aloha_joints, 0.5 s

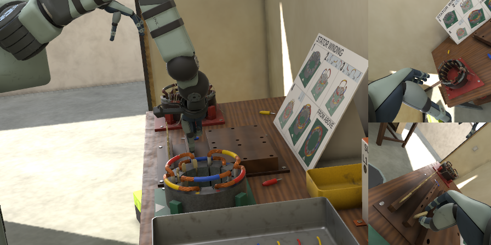R joints 122 26 -19 107 -41 -17 -93, 411 -272 85, -2 0 -100, 31 95 -1, 8, tips 12 25 104, 13 54 106, 6 37 62, -8 34 55. L joints 169 -13 -20 139 -23 4 -7, 424 234 298, 1 0 -100, -100 0 -1, 81, tips 13 10 103, 18 -89 104, 3 -89 105, -11 -90 102. Torso joints 782. Base. Camera -48 -1507 574, 32 89 -31, 92 -37 -10
[2.945, -0.219, -0.356, 2.420, -0.408, 0.069, -0.114, 1.00, 0.013, 0.010, 0.103, 0.018, -0.089, 0.104, 0.003, -0.089, 0.105, -0.011, -0.090, 0.102, 2.132, 0.448, -0.339, 1.875, -0.717, -0.298, -1.621, 0.10, 0.012, 0.025, 0.104, 0.013, 0.054, 0.106, 0.006, 0.037, 0.062, -0.008, 0.034, 0.055, 0.782, 0.000, 0.000, 0.000]

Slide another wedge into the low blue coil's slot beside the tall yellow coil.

[2.945, -0.218, -0.356, 2.420, -0.408, 0.069, -0.114, 1.00, 0.013, 0.010, 0.103, 0.018, -0.089, 0.104, 0.003, -0.089, 0.105, -0.011, -0.090, 0.102, 2.134, 0.448, -0.339, 1.876, -0.717, -0.297, -1.621, 0.00, 0.013, 0.031, 0.104, 0.013, 0.046, 0.106, 0.006, 0.036, 0.062, -0.008, 0.034, 0.055, 0.782, 0.000, 0.000, 0.000]
